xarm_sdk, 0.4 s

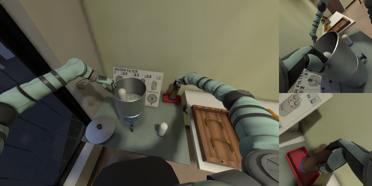R 635 -424 172, 0 0 -100, 100 0 0, 44, tips 13 11 105, 18 66 105, 4 68 106. L 511 85 328, 0 -14 -99, -1 99 -14, 0, tips 13 -35 104, 18 -44 105, 3 -43 105. Base. Camera 105 -14 728, 67 -11 -73, -16 -99 1
right.set_servo_cartesian([634.7, -424.2, 172.0, 179.9, -0.1, 90.1])
right.set_gripper_position(465)
right.move_thumb(12.7, 10.5, 104.6)
right.move_index(17.8, 66.0, 105.4)
right.move_middle(3.7, 68.4, 106.0)
left.set_servo_cartesian([511.4, 85.2, 328.1, -172.2, 0.0, -179.6])
left.set_gripper_position(0)
left.move_thumb(13.1, -34.8, 103.9)
left.move_index(17.6, -43.9, 104.6)
left.move_middle(3.0, -43.2, 105.1)
base.move(0.0, 0.0, 0.0)

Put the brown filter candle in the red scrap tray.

right.set_servo_cartesian([633.7, -423.1, 153.9, 179.8, -0.1, 90.1])
right.set_gripper_position(299)
right.move_thumb(17.6, 57.9, 84.6)
right.move_index(17.0, 38.4, 96.8)
right.move_middle(4.6, 46.5, 99.0)
left.set_servo_cartesian([511.1, 85.3, 328.6, -172.1, 0.0, -179.5])
left.move_thumb(17.5, -72.8, 77.9)
left.move_index(15.7, -17.2, 86.8)
left.move_middle(5.1, -24.7, 92.4)
base.move(0.1, 0.1, 0.0)
